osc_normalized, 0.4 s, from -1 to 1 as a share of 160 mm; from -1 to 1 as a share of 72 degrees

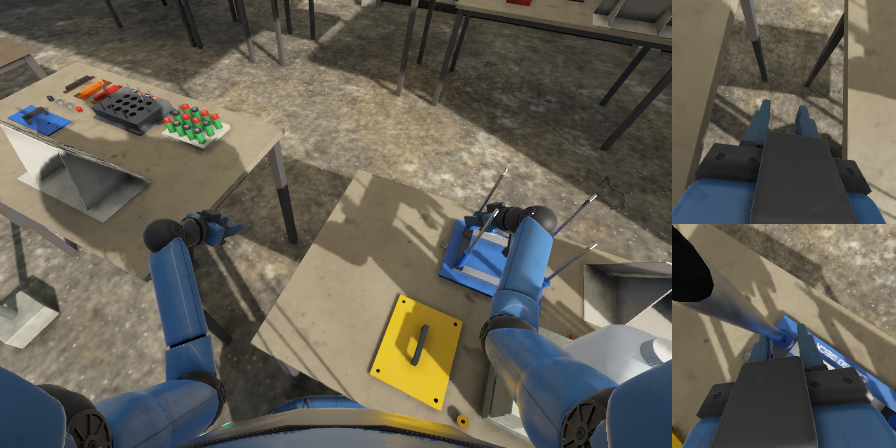R 657 -425 88, 61 21 -76, 33 -95 0, 37. L 590 292 147, 64 -28 -71, -46 -89 -7, 38. Base. Head 0 54. Camera 103 0 830, 58 0 -81, 0 -100 0

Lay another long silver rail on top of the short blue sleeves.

[-0.036, -0.013, 0.056, 0.000, 0.000, 0.000, 0.20, 0.000, 0.000, 0.000, 0.000, 0.000, 0.000, 0.19, 0.000, 0.000, 0.000, 0.000, 0.000]
